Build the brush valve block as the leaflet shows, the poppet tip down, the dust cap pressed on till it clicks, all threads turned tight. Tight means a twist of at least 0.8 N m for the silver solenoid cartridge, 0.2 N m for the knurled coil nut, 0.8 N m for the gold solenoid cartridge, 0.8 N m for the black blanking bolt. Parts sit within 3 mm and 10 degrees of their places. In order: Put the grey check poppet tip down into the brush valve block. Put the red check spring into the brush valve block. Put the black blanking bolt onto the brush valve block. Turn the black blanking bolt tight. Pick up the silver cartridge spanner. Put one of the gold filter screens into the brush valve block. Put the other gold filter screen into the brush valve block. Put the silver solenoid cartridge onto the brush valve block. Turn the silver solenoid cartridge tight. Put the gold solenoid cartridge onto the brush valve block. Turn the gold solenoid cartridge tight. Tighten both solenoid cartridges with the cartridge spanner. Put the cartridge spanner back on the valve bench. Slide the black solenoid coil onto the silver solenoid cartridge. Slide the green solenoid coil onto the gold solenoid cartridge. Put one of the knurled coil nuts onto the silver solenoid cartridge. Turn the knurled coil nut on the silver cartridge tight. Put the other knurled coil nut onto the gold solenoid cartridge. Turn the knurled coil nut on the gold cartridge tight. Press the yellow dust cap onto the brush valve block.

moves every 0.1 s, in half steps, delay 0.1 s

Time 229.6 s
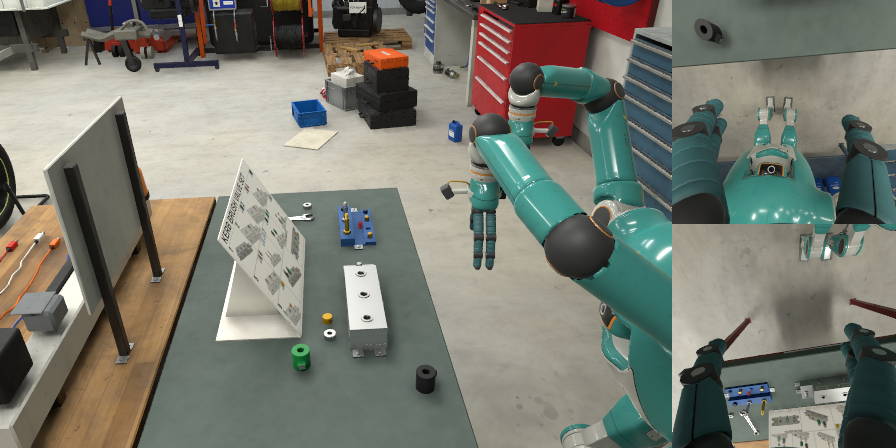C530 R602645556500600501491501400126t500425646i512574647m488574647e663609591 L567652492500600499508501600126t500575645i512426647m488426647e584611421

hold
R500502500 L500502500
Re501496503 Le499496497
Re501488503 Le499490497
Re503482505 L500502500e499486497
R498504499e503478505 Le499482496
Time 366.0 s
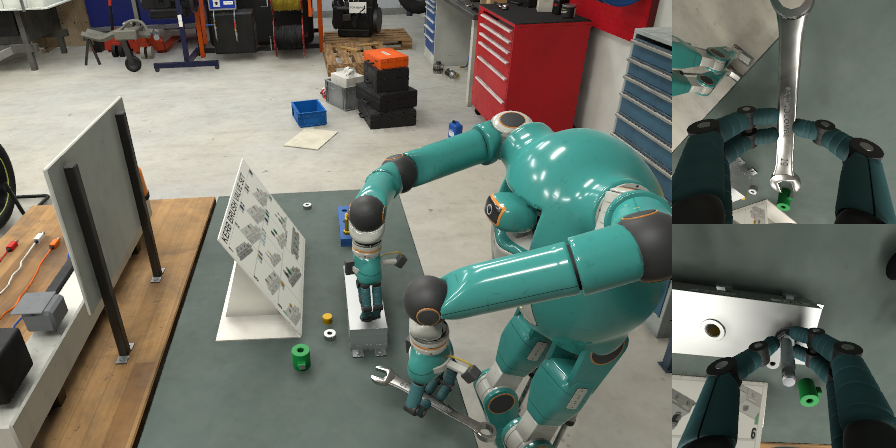C530 R509689487498600499522499403010t500486645i512514646m488513646e533642558 L534684417509599511435514426012t500517630i512488631m488488631e599601405

Rt500504498i500497499m500497499
Rt500501500i500500501m500499500
Rt500499500i500502500m500502500
Rt500498500i500503500m500503500
R500500500t500497500i500504500m500504500 Lt500486491m500511494
Rt500497500i500504500m500504500
Ri500502500
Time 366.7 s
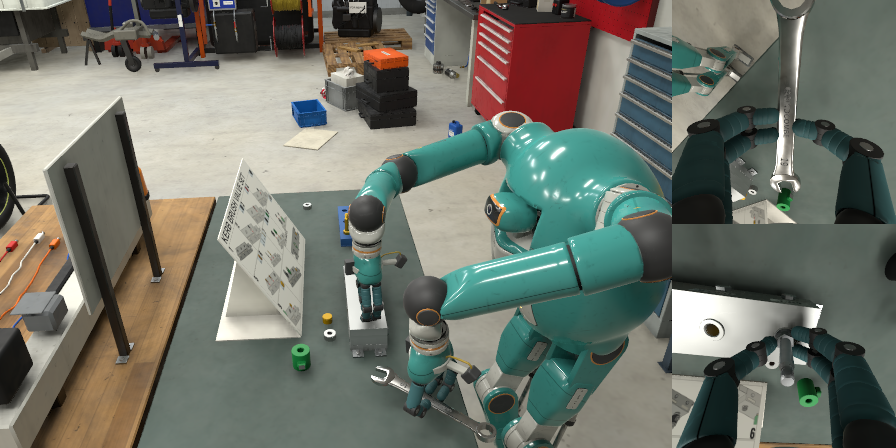C530 R510689486498600499523499403016t500483646i512517646m488516646e533642558 L534684417509599511435514426012t500517630i512487631m488488631e599601405

Rt500498500
hold
hold
Rt500499500
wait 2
R500474500t500497500i500503500m500503500
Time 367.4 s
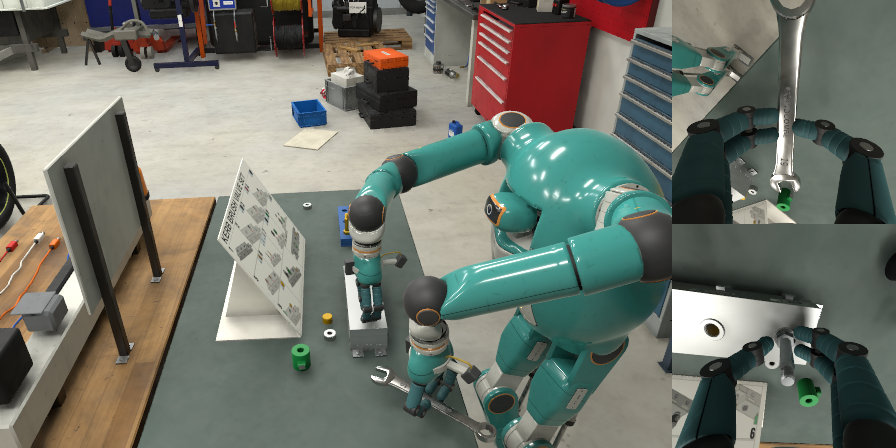C530 R509689487498600499523499403022t500480646i512519646m488519646e533642558 L534684417509599511435514426012t500517630i512487631m488488631e599601405

R500446500
R500432500m500503500
R501432503
R499432510500496500500
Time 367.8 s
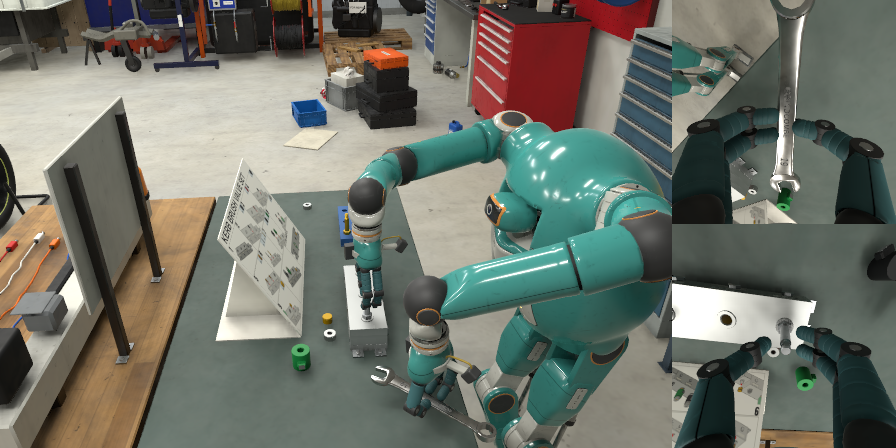C530 R510678487498600499523499403027t500477646i512521646m488522646e532637557 L534684417509599511435514426012t500517630i512487631m488488631e599601405

R498440525500486500500e493454523
R494464559500458500500e479452567
R491492596500430500500e471468606
R489514622501414498500e473498626
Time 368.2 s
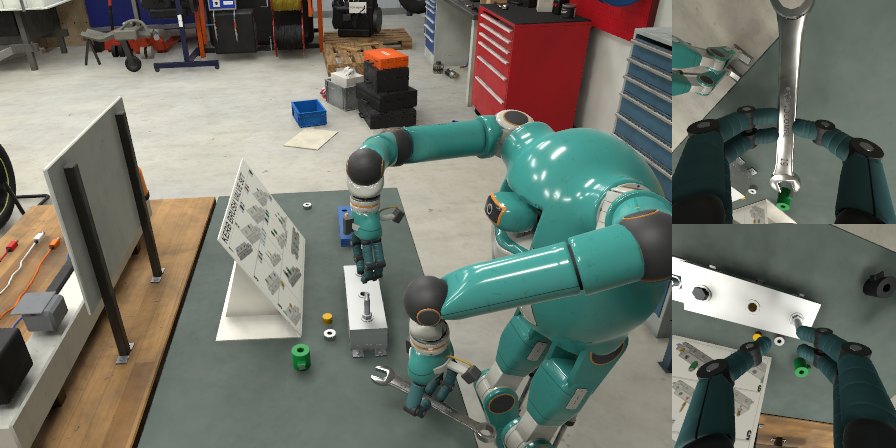C530 R509668495498600498544499410028t500477646i512522646m488522647e530627564 L534684416509599511435514426012t500517630i512487631m488488631e599601405

R487516632500406500500
R489516635500402500500
R491516636502402501500
R489516633502402501500
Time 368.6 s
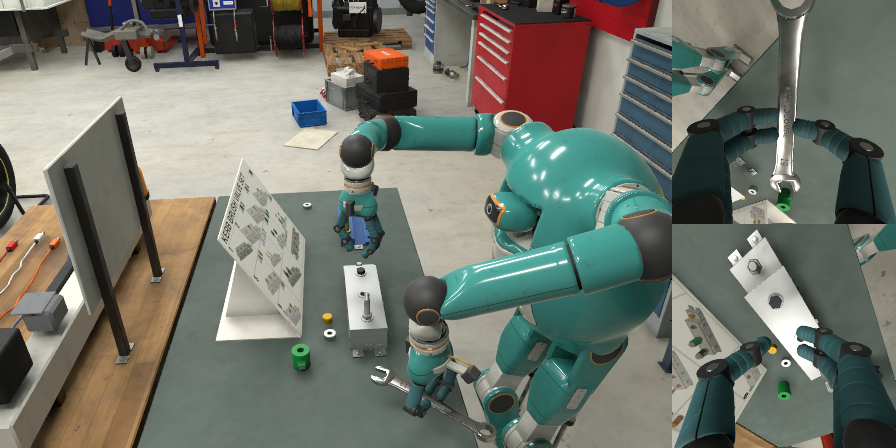C530 R506671528499600498595500468028t500477646i512522646m488522647e527629599 L534684417509599511435514426012t500517630i512487631m488488631e599601405

R487516634502402501500
R487516632502404501500
R487516632502402501500
R487516632501402503500
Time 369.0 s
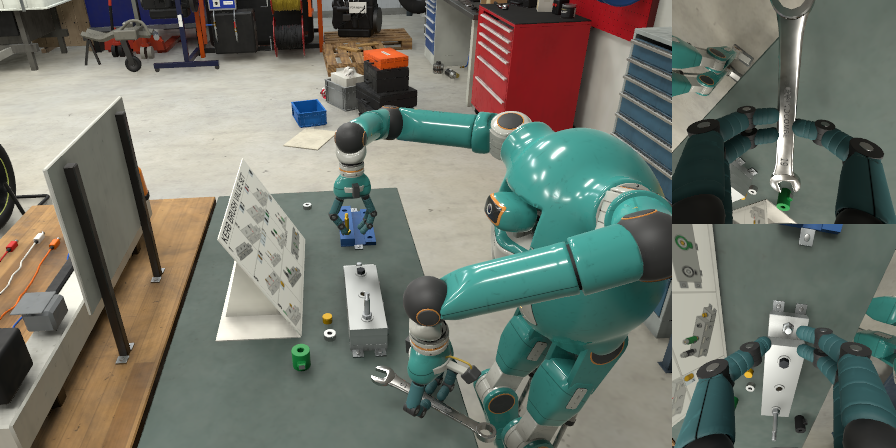C530 R503675557500600499592500540028t500477646i512522646m488522647e534631624 L534684417509599511435514426012t500517630i512487631m488488631e599601405

R488514630501404503500
R490514623501408503500
R490512612502418501500
R491510587502436501500
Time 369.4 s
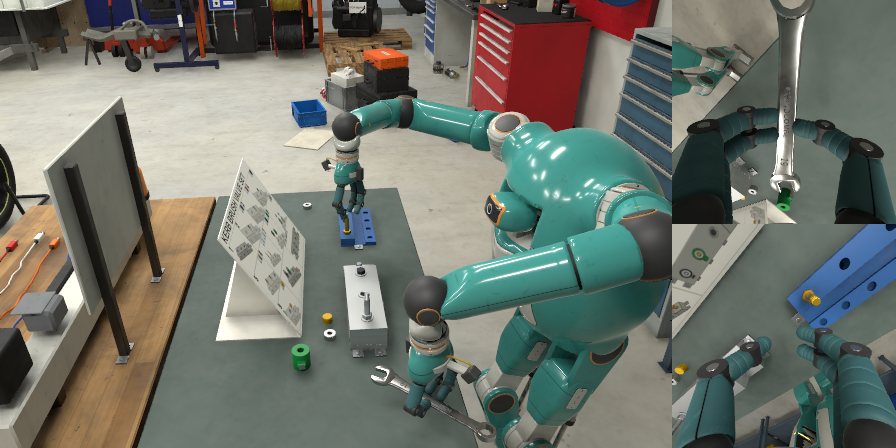C530 R501678581500600499552501585028t500477646i512522646m488522647e544630640 L534684417509599511435514426012t500517630i512487631m488488631e599601405

R494506559500454500500
R497504530500474500500
hold
R500500500
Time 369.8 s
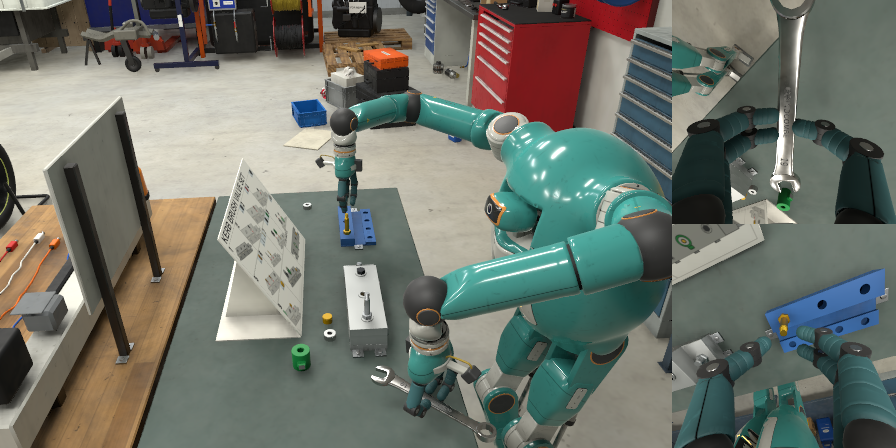C530 R500679592500600499526501597028t500477646i512522646m488522647e551629647 L534684417509599511435514426012t500517630i512487631m488488631e599601405

hold
R500500500500496500500
R499506497500472500500
R499518496501448503500
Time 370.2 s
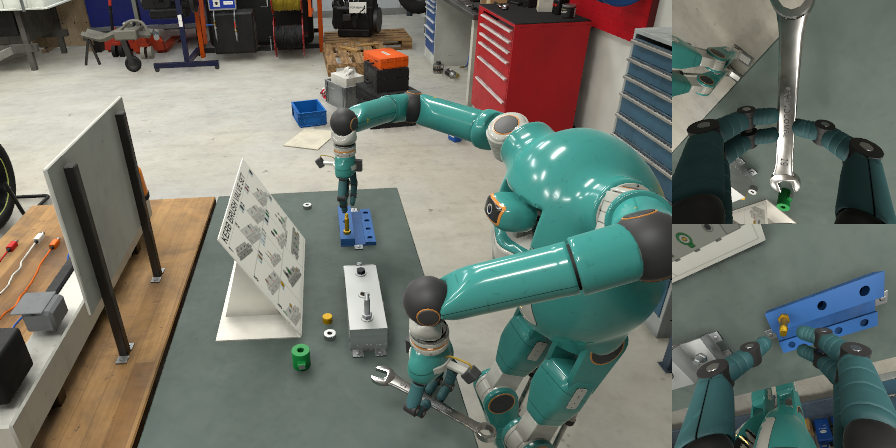C530 R500679592500600500522500598028t500477646i512522646m488522647e551629647 L534684417509599511435514426012t500517630i512487631m488488631e599601405

R499534496501456503500
R501548498500478500500
R500556500
R500560500
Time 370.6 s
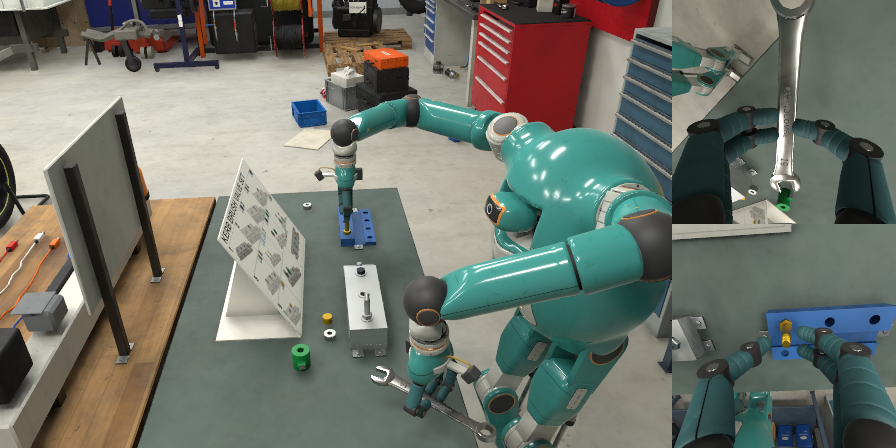C530 R500689592500600500496500600028t500477646i512522646m488522647e551633647 L534684417509599511435514426012t500517630i512487631m488488631e599601405

R500556500500500500500
R500546500
R499526502
R500510500
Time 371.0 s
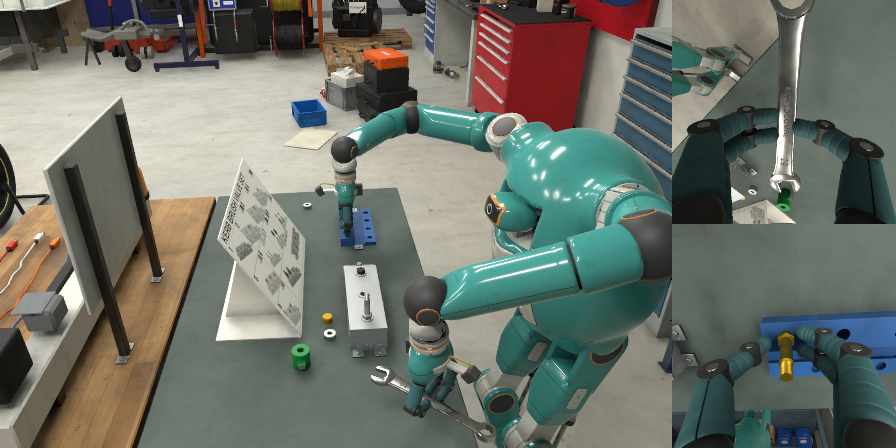C530 R500698592500600500496500600028t500477646i512522646m488522647e551637647 L534684417509599511435514426012t500517630i512487631m488488631e599601405

hold
hold
Rt500505500i500496500m500496500
Rt500506500
Ri500495500m500495500
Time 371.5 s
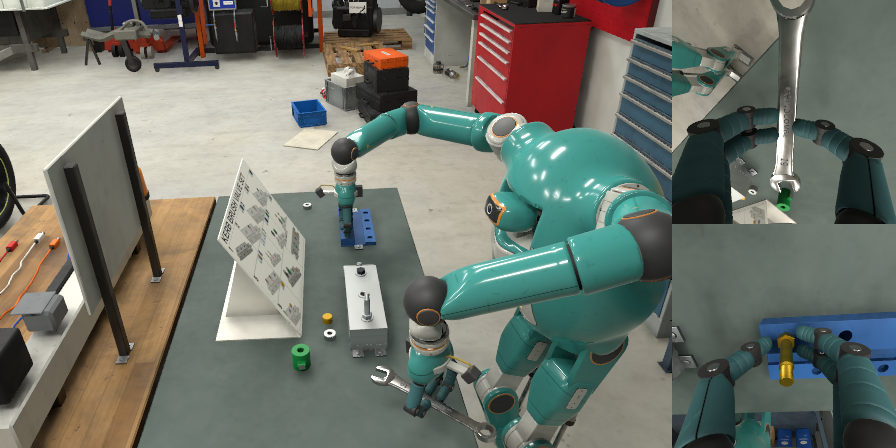C530 R500699591500600500496500600022t500480646i512519646m488520646e551637647 L534684417509599511435514426012t500517630i512487631m488488631e599601405

Rt500506500i500495500m500495500
Rt500506500i500495500m500495500 L500498500
Rt500506500i500495500m500495500
Rt500501500i500495500m500501500
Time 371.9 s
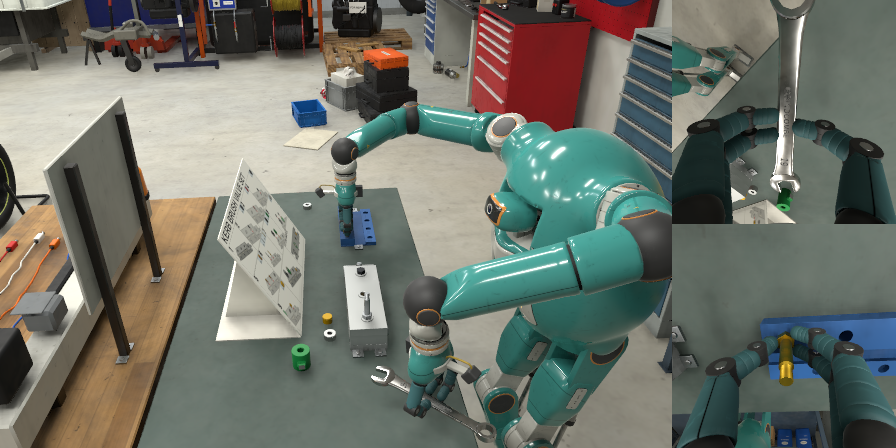C530 R500699591500600500496500600014t500485646i512515647m488516647e551637647 L534684417509599511435514426012t500517630i512487631m488488631e599601405

Rt500504498i500498499m500497499
Rt500509496i500495498m500494498
Rt500512495i500493497m500491497
hold
Ri500492497m500491497
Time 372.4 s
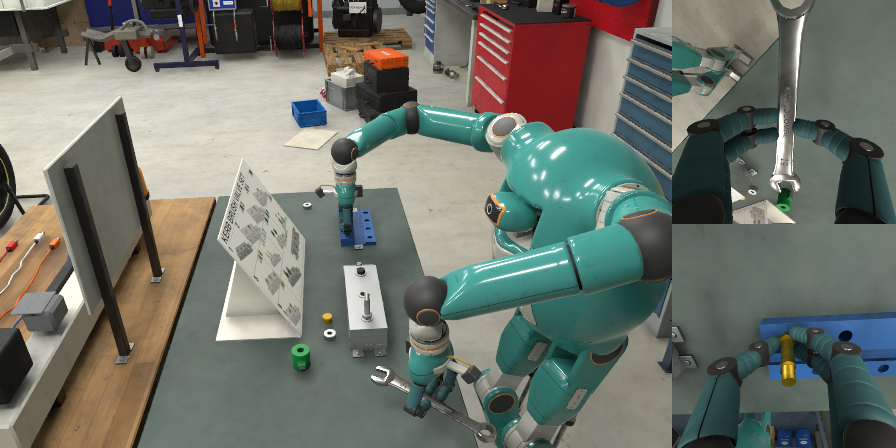C530 R500699592500600500496500600010t500487645i512513646m488515646e551637647 L534684417509599511435514426012t500517630i512487631m488488631e599601405

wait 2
R500480500
R500458500
R499446496
R502450486500496500500
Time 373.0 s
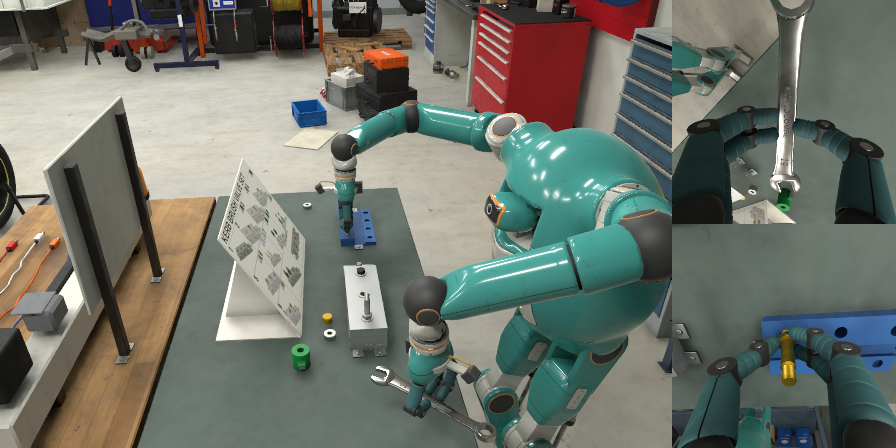C530 R500694592500600500496500600010t500487645i512513646m488515646e551636647 L534684417509599511435514426012t500517630i512487631m488488631e599601405

R504460459500480500500e479484479
R509472432500460500500
R511478401500444500500
R513480380500436500500
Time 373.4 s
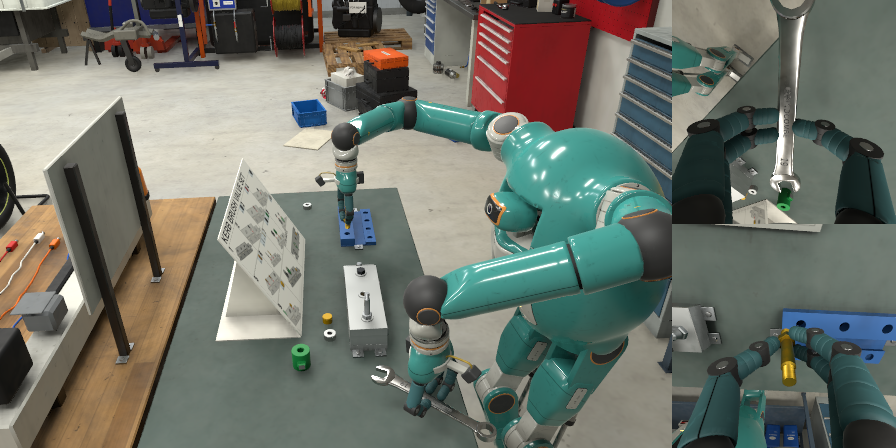C530 R501686583499600500481500598010t500487645i512513646m488515646e547633643 L534684417509599511435514426012t500517630i512487631m488488631e599601405

R513480374500432500500
R514480370500430500500
R516482371500432500500
R516482371499432502500
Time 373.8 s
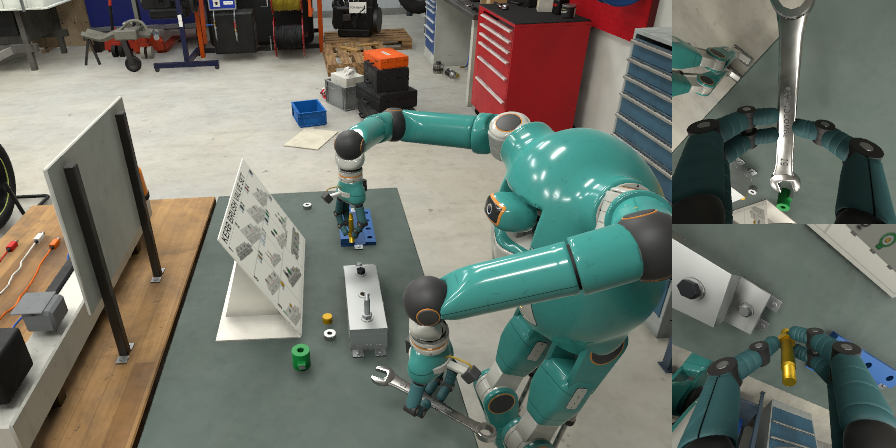C530 R504681556500600500435500576010t500487645i512513646m488514646e534635624 L534684417509599511435514426012t500517630i512487631m488488631e599601405

R514486370499430502500
R514494370500430500500
R513504378498434499500
R512510390497442501500
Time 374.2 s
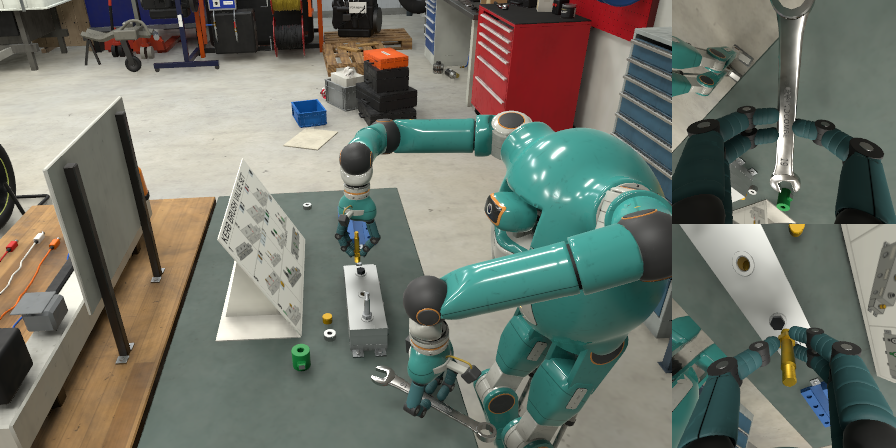C530 R507679528500600501406500533010t500487645i512513646m488514646e527634598 L534684417509599511435514426012t500517630i512487631m488488631e599601405

R508510416499456502500
R505508443499470502500
R503504471498484499500
hold
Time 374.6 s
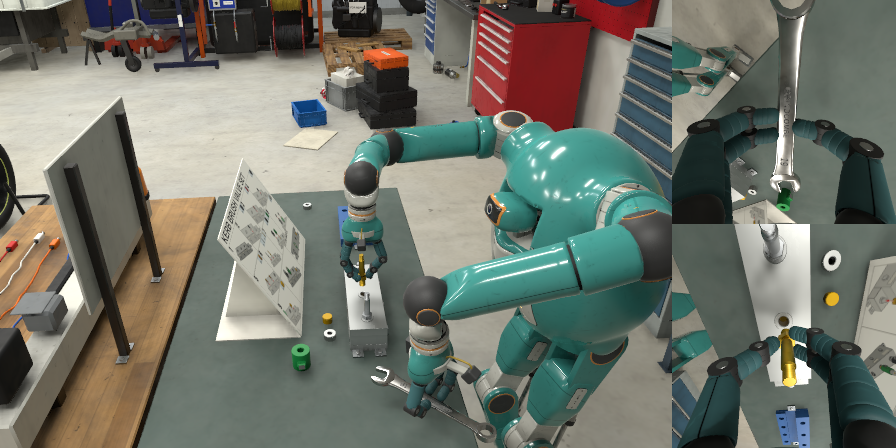C530 R509681508500600501400500498010t500487645i512513646m488514646e527634579 L534684417509599511435514426012t500517630i512487631m488488631e599601405

hold
R501500503499500502500
hold
R500500500
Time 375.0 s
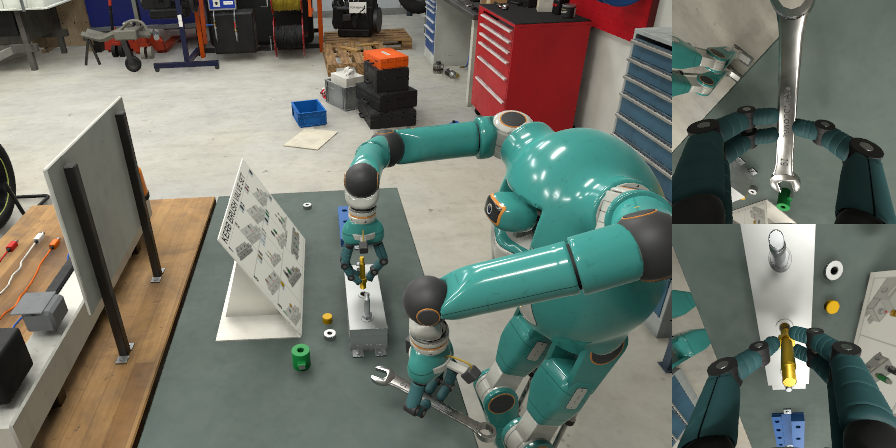C530 R509681508500600500400500497010t500487645i512513646m488514646e527634579 L534684417509599511435514426012t500517630i512487631m488488631e599601405

R500502500
R501512498
R503524499
R503526499
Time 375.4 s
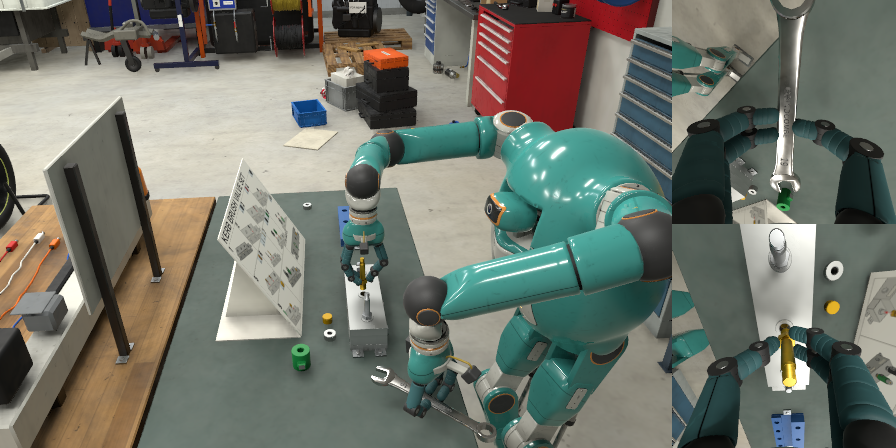C530 R509683507499600500400499497010t500487645i512513646m488514646e527635580 L534684417509599511435514426012t500517630i512487631m488488631e599601405

R501522498
R500520500
R499518502
R500510500
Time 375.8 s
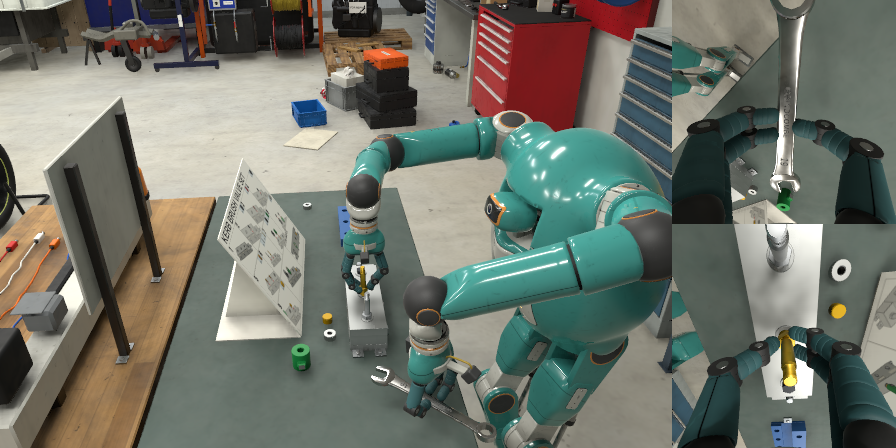C530 R509687507499600500400499497010t500487645i512513646m488514646e527637580 L534684417509599511435514426012t500517630i512487631m488488631e599601405

hold
hold
R498504499500522500500
R498502499501548498500
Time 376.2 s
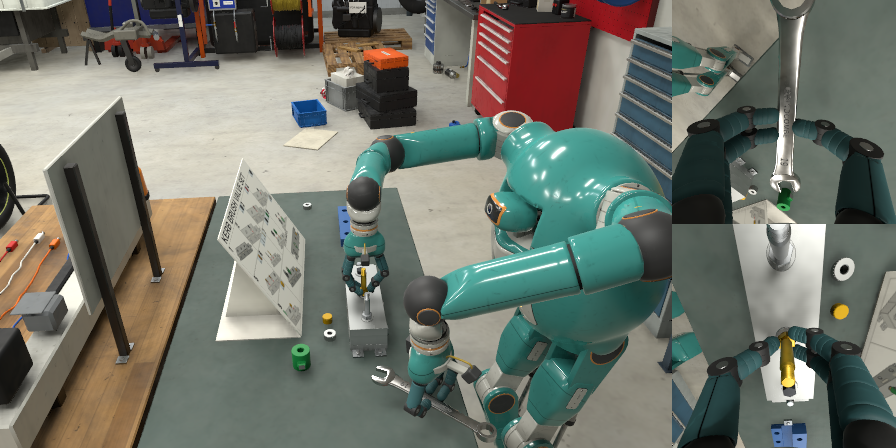C530 R509688507499600500400499503010t500487645i512513646m488514646e527638580 L534684417509599511435514426012t500517630i512487631m488488631e599601405

R498502499501576498500
R498504499500598500500
R496504499500606500500
R496502499501608498500
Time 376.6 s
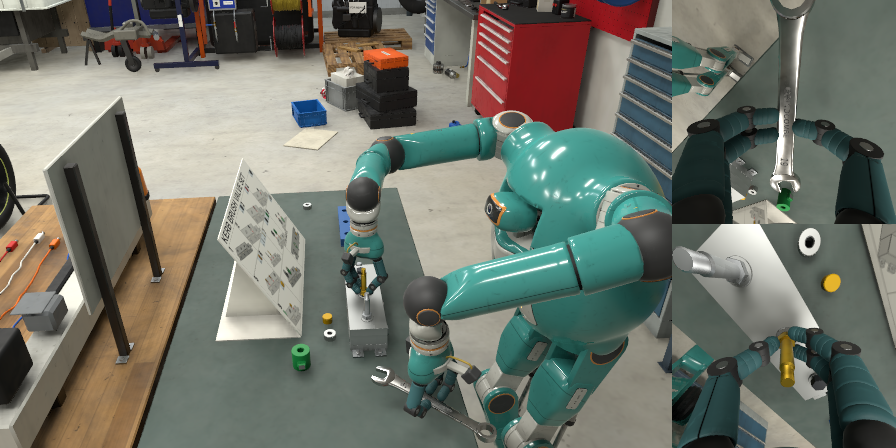C530 R509689507499600500417500556010t500487645i512513646m488514646e527638579 L534684417509599511435514426012t500517630i512487631m488488631e599601405

R496502499501610498500
R496504501500610500500e501514496
R496504501500610500500
R497502501501610498500
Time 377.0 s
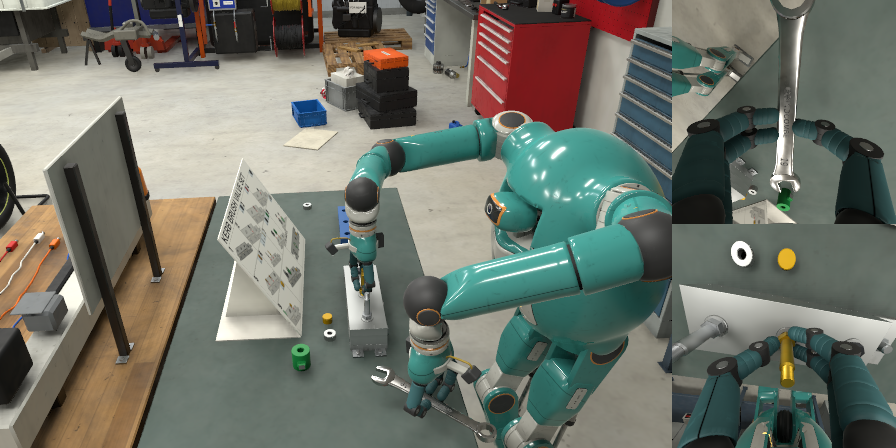C530 R509689507500600500483500599009t500487645i512513646m488514646e527640579 L534684417509599511435514426012t500517630i512487631m488488631e599601405

R497502501501610498500
R497504501501610498500
R497504503500608500500
R497502503500608500500
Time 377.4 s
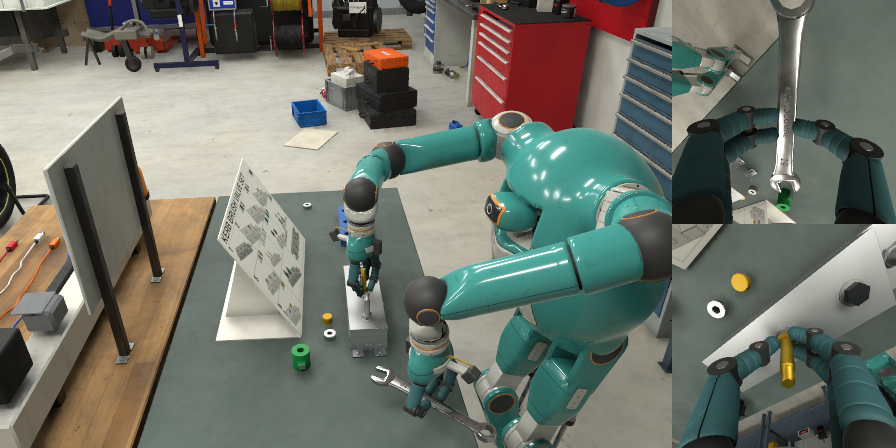C530 R508689507500600500560500580009t500487645i512513646m488514646e527642578 L534684417509599511435514426012t500517630i512487631m488488631e599601405

R499502504501610498500e499496504
R499504504501610498500
R499504502500608500500
R501502503500608500500
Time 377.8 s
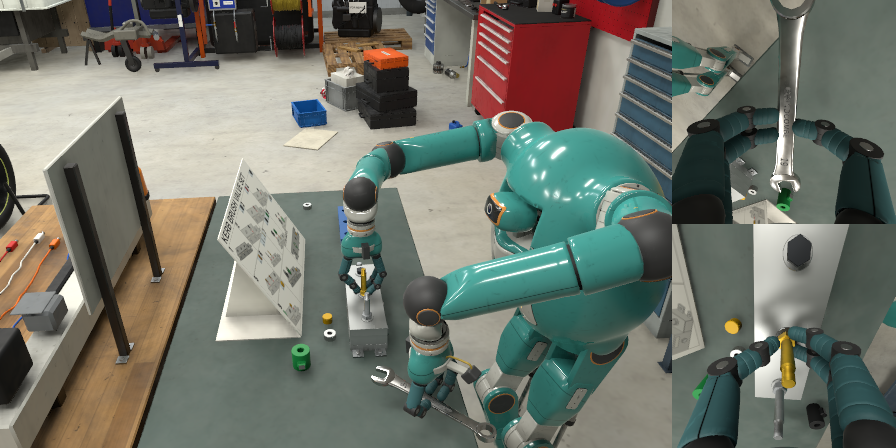C530 R508689507499600500600501500009t500487645i512513646m488514646e527642579 L534684417509599511435514426012t500517630i512487631m488488631e599601405

R501502503501608498500
R501504503501608498500e497492501
R501502503501608498500
R502502501501610498500
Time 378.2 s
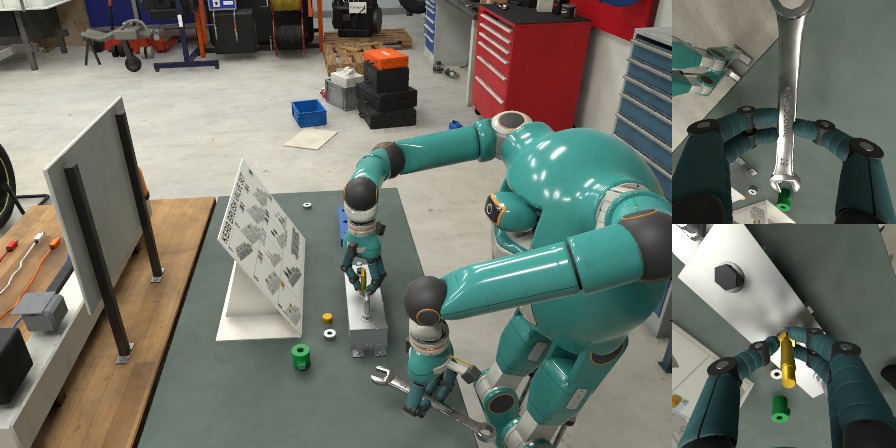C530 R508689508499600500576500435009t500487645i512513646m488514646e527642579 L534684417509599511435514426012t500517630i512487631m488488631e599601405

R502502501500608500500
R502502501500600500500
R500502500500564500500
hold
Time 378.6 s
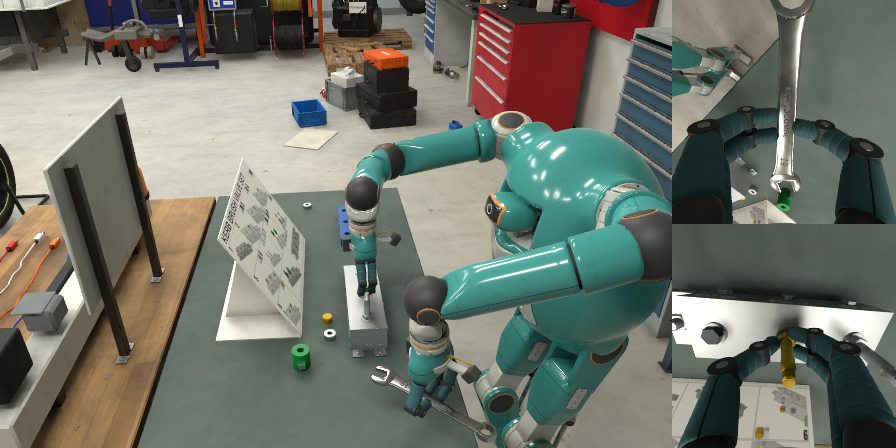C530 R509689508499600500509500400009t500487645i512513646m488514646e527643580 L534684417509599511435514426012t500517630i512487631m488488631e599601405

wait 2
R500504500t500505498i500496499m500496499
Rt500499500i500499500m500499500
Rt500499500i500502500m500502500
R498504499501496498500t500498500i500503500m500503500
R497502501501476498500t500497500i500504500m500504500
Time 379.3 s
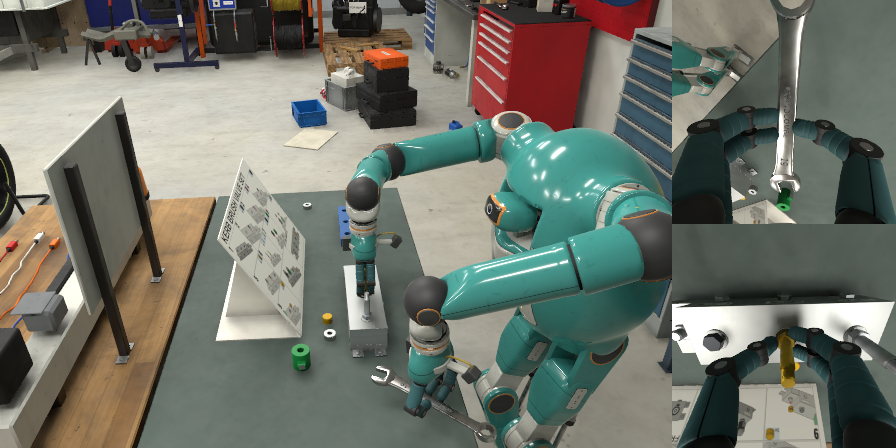C530 R509689508499600500507500400012t500485646i512513646m488515646e527643580 L534684417509599511435514426012t500517630i512487631m488488631e599601405

R498500499500452500500t500496500i500504500m500504500
R498500499499424502500i500504500m500503500
R498500499499402502500i500502500m500501500
R498498499499390502500t500499500
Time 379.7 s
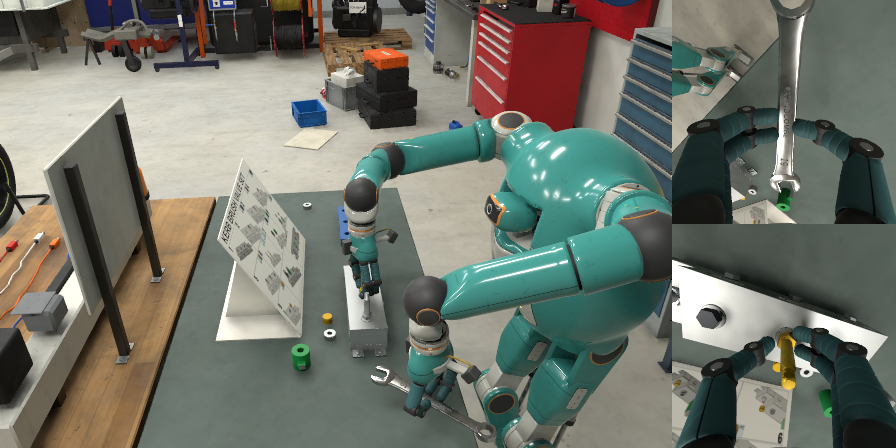C530 R508689508500600500558500418021t500481646i512519646m488519646e527642580 L534684417509599511435514426012t500517630i512487631m488488631e599601405

R498500499500388500500t500499500
R499500497500388500500
R499500497499388502500
R499500497499388502500
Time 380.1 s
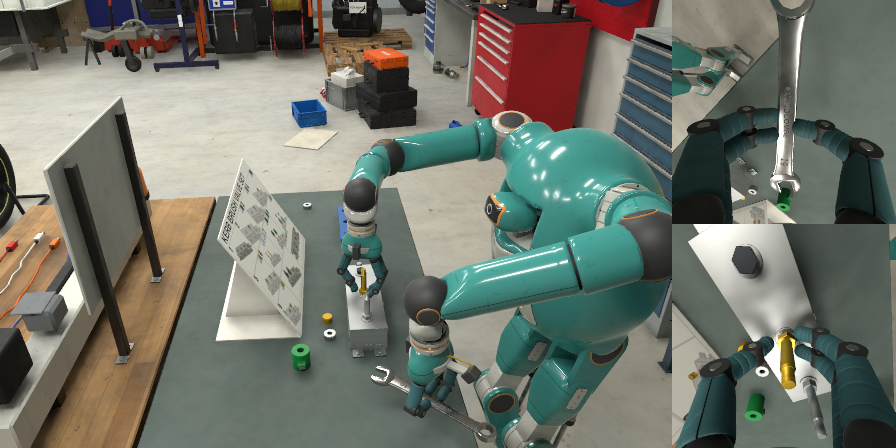C530 R508689507499600500599501489022t500480646i512519646m488519646e527640580 L534684417509599511435514426012t500517630i512487631m488488631e599601405

R501500498500390500500
R501500498500388500500
R501500498500388500500i500501500
R503500499499388502500
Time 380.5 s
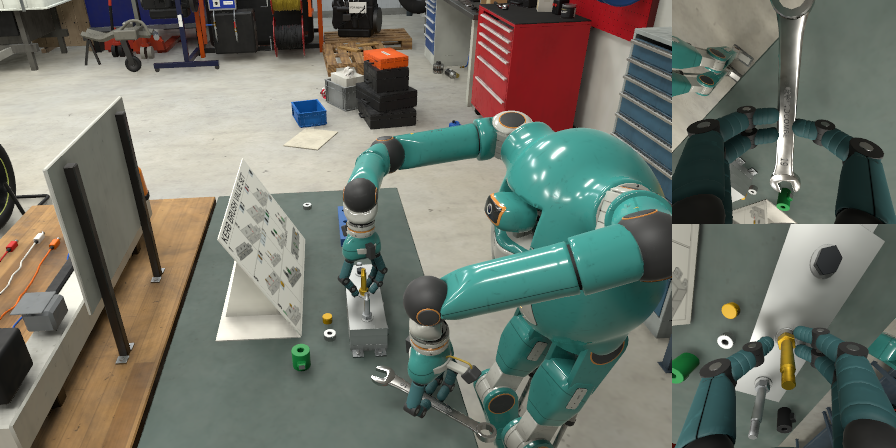C530 R508689507500600500581500558022t500480646i512519646m488519646e527638579 L534684417509599511435514426012t500517630i512487631m488488631e599601405

R503500497499390502500
R503500499500388500500
R503500499500388500500
R502500501500388500500
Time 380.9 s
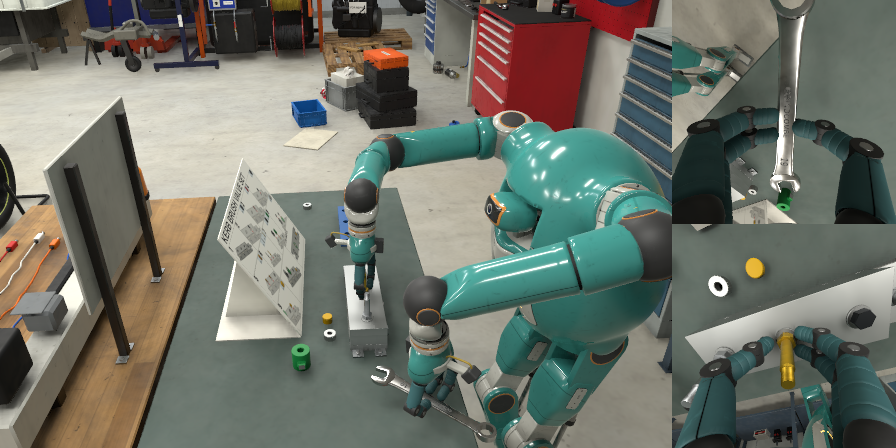C530 R508689507500600500511500599022t500480646i512519646m488519646e527637579 L534684417509599511435514426012t500517630i512487631m488488631e599601405

R504500501500390500500
R504500501497388501500
R502500501497388501500
R501500503500388500500
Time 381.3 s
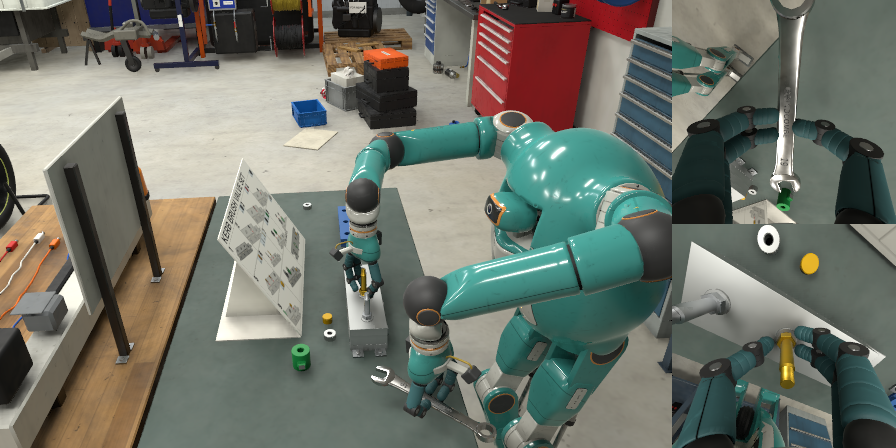C530 R509689507499600500434500575022t500480646i512519646m488519646e527636579 L534684417509599511435514426012t500517630i512487631m488488631e599601405

R501500503500388500500
R501500503500388500500
R501500503499390502500
R499500504499388502500
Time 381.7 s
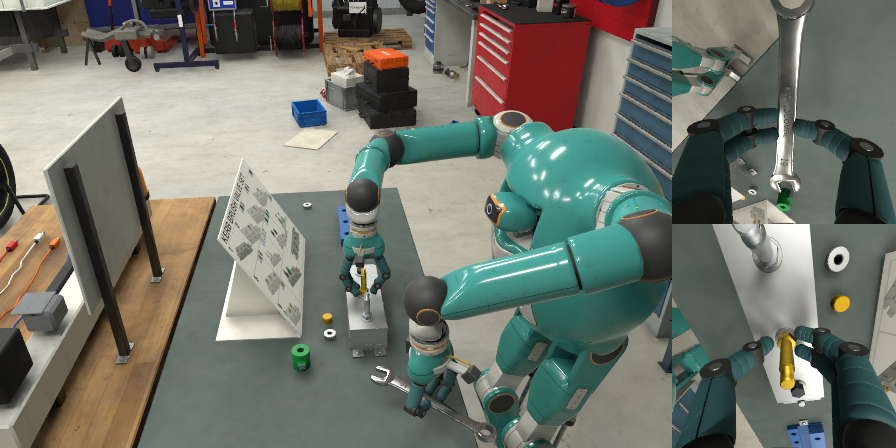C530 R509689507500600500400500500022t500480646i512519646m488519646e526635580 L534684417509599511435514426012t500517630i512487631m488488631e599601405

R499500504500396500500
R499500502500436500500
R500500500500476500500
hold
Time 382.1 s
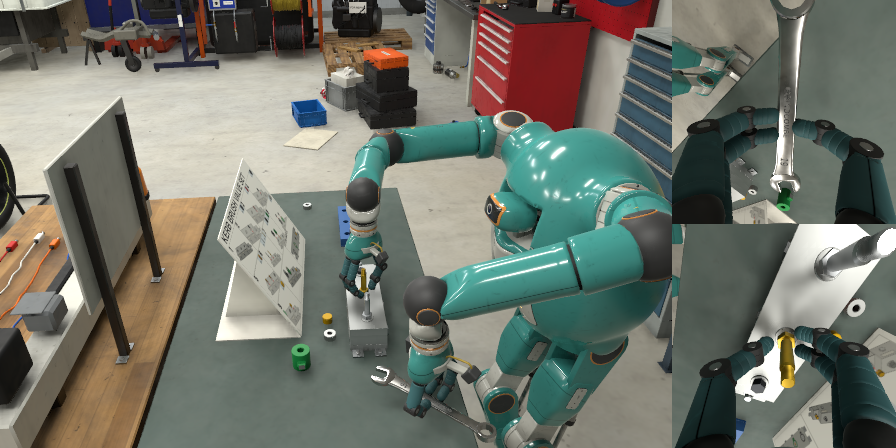C530 R509689508500600500418500443022t500480646i512519646m488519646e526634581 L534684417509599511435514426012t500517630i512487631m488488631e599601405

hold
R500500500500500500500t500505500i500497500m500496500
Ri500496500
R500500500500498500500t500505500m500495500
Rt500503500i500496500m500495500
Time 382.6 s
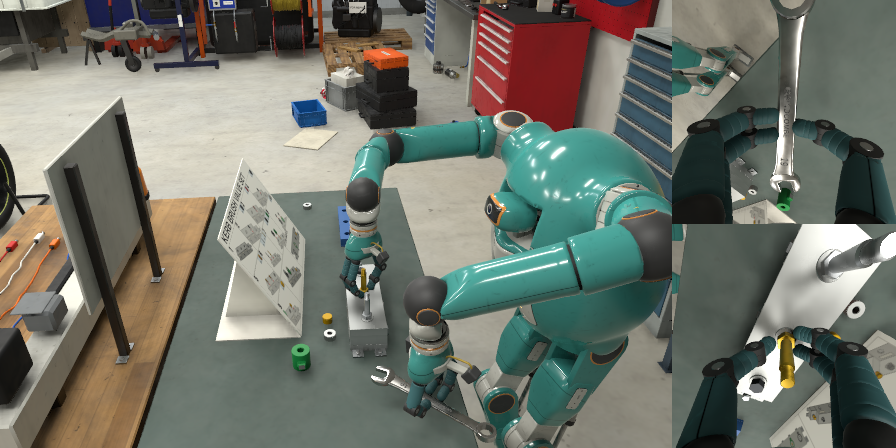C530 R509689508500600500418500443017t500483646i512517646m488517646e526634580 L534684417509599511435514426012t500517630i512487631m488488631e599601405

Rt500501500i500496500
R500502500500504500500t500504498i500499499m500499499
R500502500500522500500t500508497i500496498m500496498
R500500500500546500500t500511495i500494497m500494497
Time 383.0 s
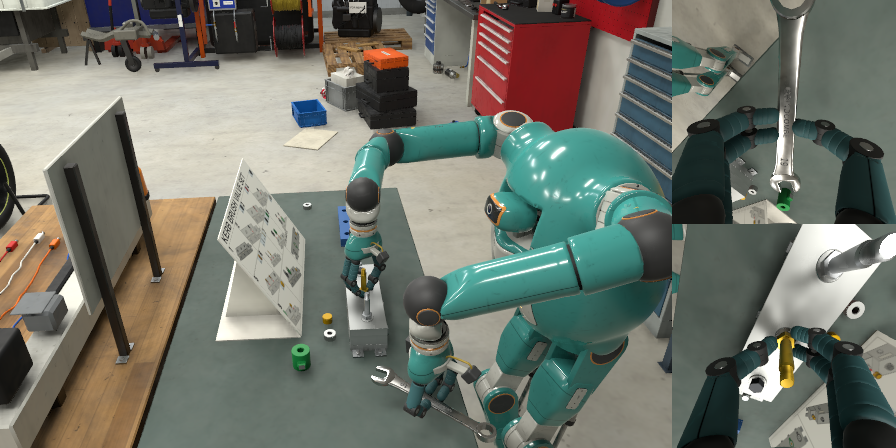C530 R509689508500600500418500443013t500485646i512515647m488514647e526634580 L534684417509599511435514426012t500517630i512487631m488488631e599601405

R501500498500574500500t500509496i500495498
R501500498500598500500t500507498i500496499m500496499
R499500497500610500500t500507498e501510496
R499500497501614498500t500508497i500495499m500495499
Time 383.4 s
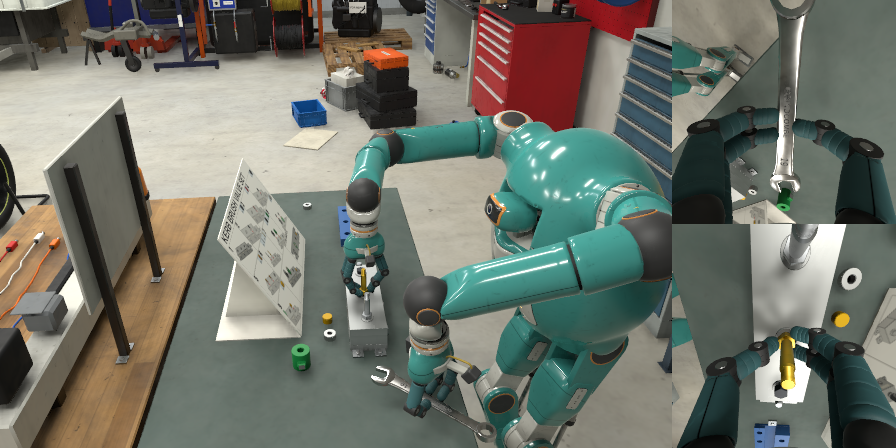C530 R509689507499600500400499492011t500487645i512515646m488514646e526634580 L534684417509599511435514426012t500517630i512487631m488488631e599601405

R499500497501612498500t500509496i500494498m500494498
R498500499500612500500t500510496i500493498
R498500499500612500500t500511496i500492498m500493498
R498500499500612500500
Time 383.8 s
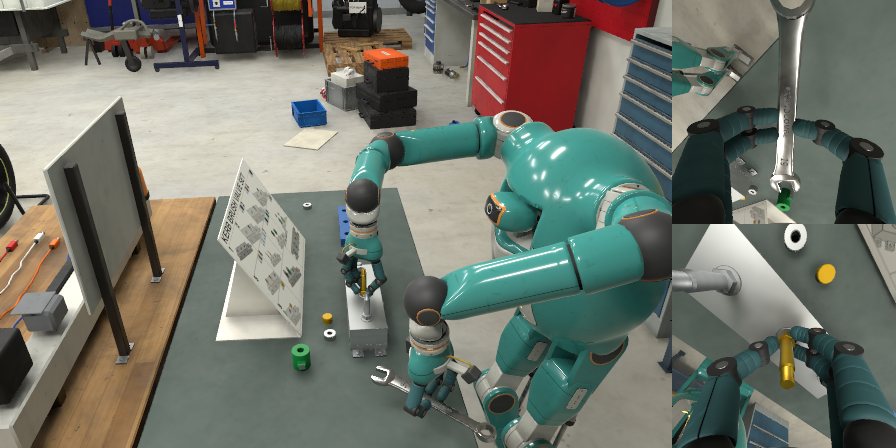C530 R509689507500600500428500569011t500487645i512515646m488513646e527636580 L534684417509599511435514426012t500517630i512487631m488488631e599601405

R498500499500612500500
R497500501501612498500
R497500501501612498500t500509496i500494498m500494498
R497500501500612500500t500508497i500495498m500495498
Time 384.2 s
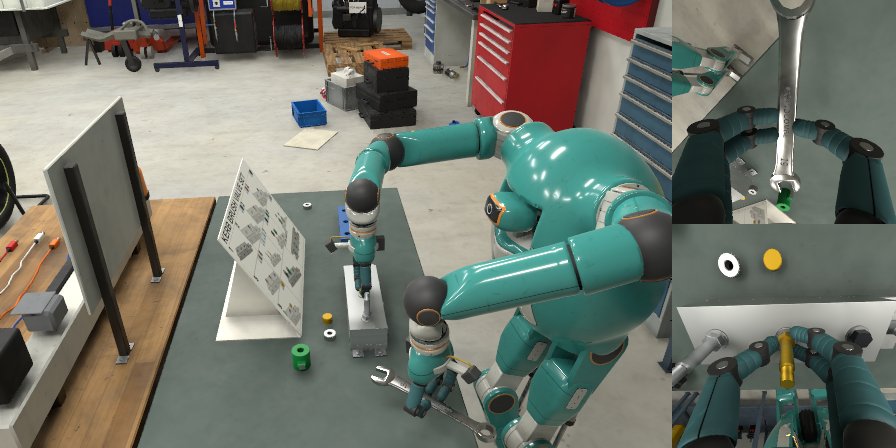C530 R509689507500600500504500600010t500487646i512514646m488513646e527636579 L534684417509599511435514426012t500517630i512487631m488488631e599601405

R497500501500612500500m500496498e500512500
R499500502501612498500t500507497
R499500502501612498500i500495498
R499500502500612500500
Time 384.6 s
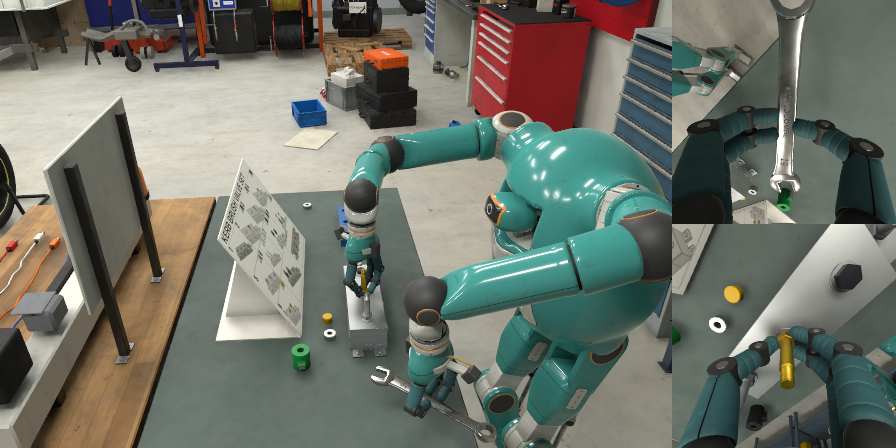C530 R508689507500600500583500555011t500486646i512515646m488513646e527639579 L534684417509599511435514426012t500517630i512487631m488488631e599601405

R501500503500612500500t500508496m500495498
R501500503501612498500t500509496i500494498
R501500503501612498500m500494498
R501500503501612498500t500510496i500493498
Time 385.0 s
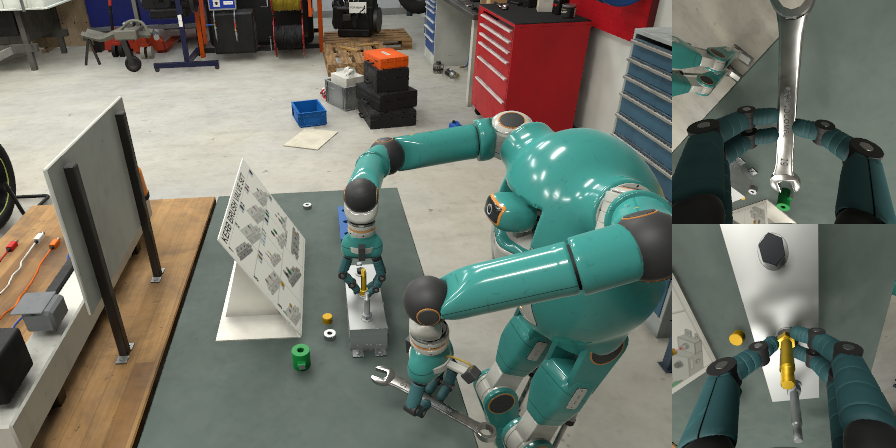C530 R508689507500600500599500485011t500487645i512515646m488513646e527639580 L534684417509599511435514426012t500517630i512487631m488488631e599601405

R501500503500612500500m500493498e503516499
R504500501500612500500
R504500501500612500500t500510496i500492497
R502500501501604498500
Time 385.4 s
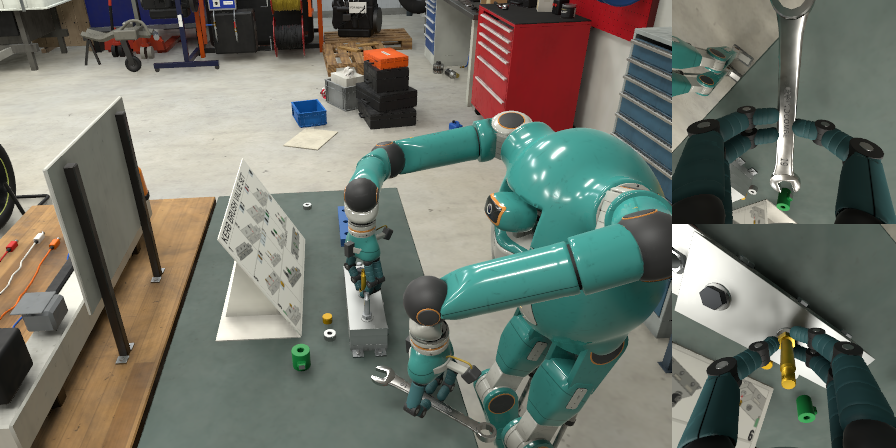C530 R508689508499600500546500411010t500487645i512514646m488513646e527643580 L534684417509599511435514426012t500517630i512487631m488488631e599601405

R503500499501566498500
R501500498500524500500
Rt500508497i500495498m500495498
R500500500500500500500t500507497i500496498m500497498
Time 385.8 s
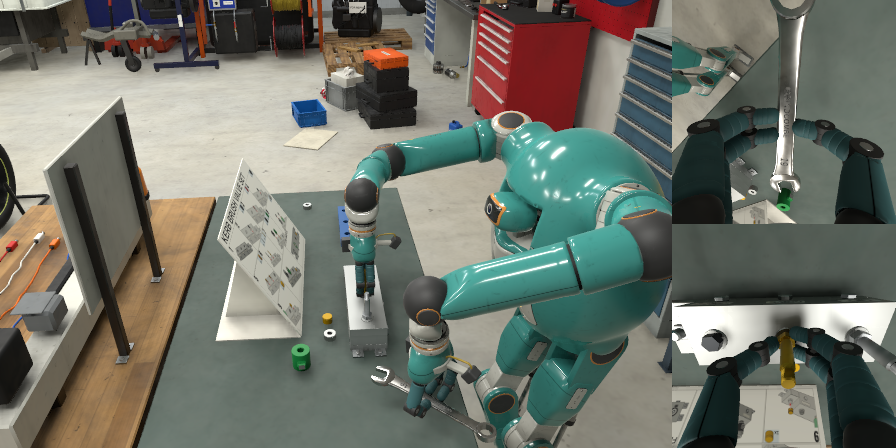C530 R509689508500600500508500400010t500487645i512514646m488513646e527643579 L534684417509599511435514426012t500517630i512487631m488488631e599601405

Rt500506498i500497499m500497499
Rt500502500i500498500m500499500
Rt500499500i500501500m500500501
Rt500498500i500502500m500502500
R500500500500496500500t500497500i500503500m500503500
R500500500500476500500t500496500i500504500m500504500
R500500500500452500500m500504500
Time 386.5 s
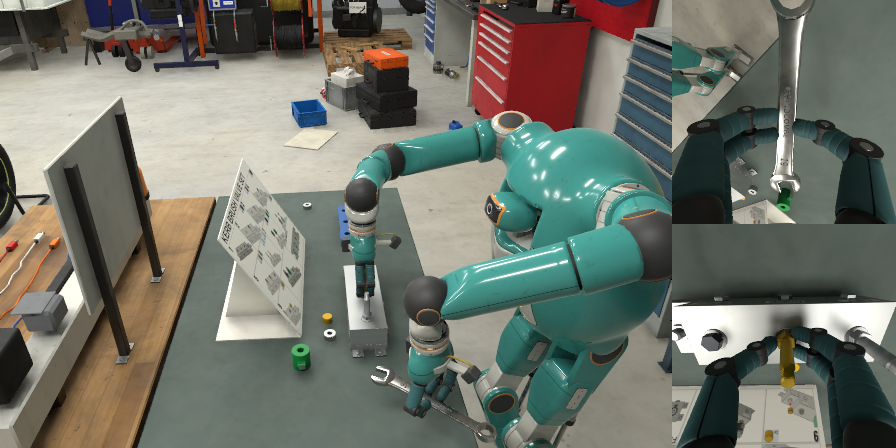C530 R509689508500600500511500401016t500483646i512517646m488516647e527643579 L534684417509599511435514426012t500517630i512487631m488488631e599601405

R500500500499422502500i500500499m500502500
R498500499499398502500i500499500
R498500499500386500500t500499500m500501500
R498500499500382500500i500500501
